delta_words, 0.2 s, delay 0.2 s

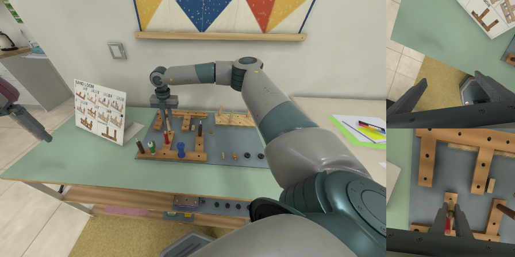R -139 475 544, 0 100 -1, 100 0 -8, 19. L -568 333 271, 0 100 0, 88 0 47, 128. Base. Head -28 43. Camera 585, 0 69 73, 100 0 0

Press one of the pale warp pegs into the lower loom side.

R right 1 down 2 away 1 tipaway 0 close 19 L right 0 tipaway 0 B500500500
